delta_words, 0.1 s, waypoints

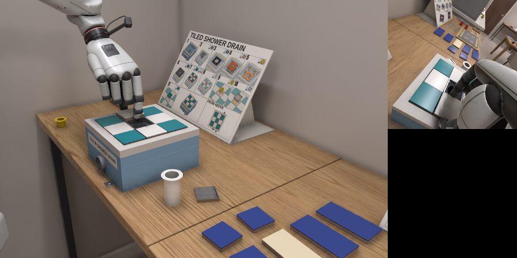R -170 361 930, 9 99 5, 58 -1 -81, 33, tips 21 29 176, 21 103 178, 9 64 89, -14 61 79, -31 59 72. Base. Camera 492, 0 41 91, 100 -1 0

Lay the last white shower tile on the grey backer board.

R right 0 close 14t500501500i500499500m500500500r500500500l501500501 B500500500
